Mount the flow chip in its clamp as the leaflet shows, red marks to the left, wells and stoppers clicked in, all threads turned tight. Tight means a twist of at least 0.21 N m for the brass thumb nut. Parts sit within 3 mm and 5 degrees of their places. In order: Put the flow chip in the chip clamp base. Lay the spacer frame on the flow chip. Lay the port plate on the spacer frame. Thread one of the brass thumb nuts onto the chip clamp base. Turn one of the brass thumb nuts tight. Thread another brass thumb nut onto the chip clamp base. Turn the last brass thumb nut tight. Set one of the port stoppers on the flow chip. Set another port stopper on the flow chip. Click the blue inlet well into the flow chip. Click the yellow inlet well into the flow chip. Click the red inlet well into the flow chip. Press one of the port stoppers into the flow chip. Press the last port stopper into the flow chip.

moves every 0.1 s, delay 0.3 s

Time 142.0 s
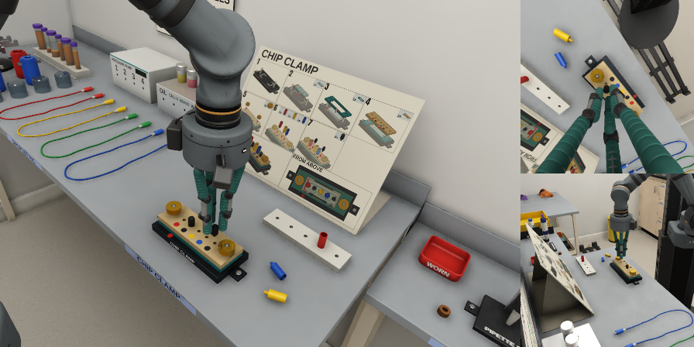C535 R491608361500600500448500414015e446502340

hold
hold
R500501499500500499500
R500502499499500499500
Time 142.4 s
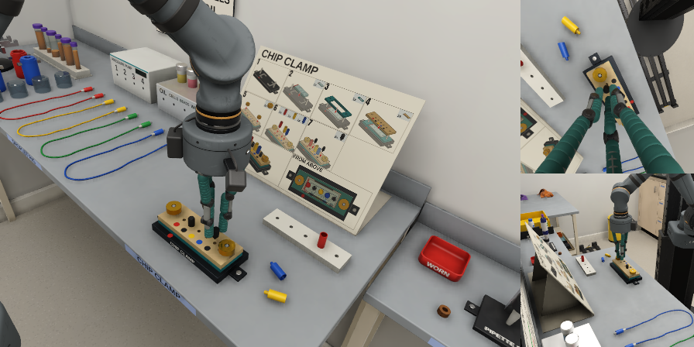C535 R491609361500600500456500410015e446502340

R499504499
R500505500
R500505500
R500504500
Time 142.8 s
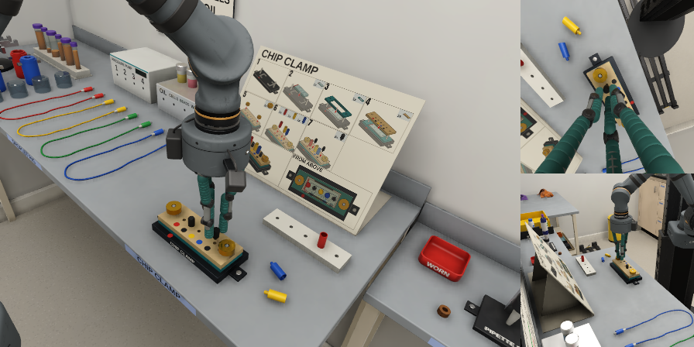C535 R491610361501600499456499410015e446502340

R500504500
R500504500
hold
hold
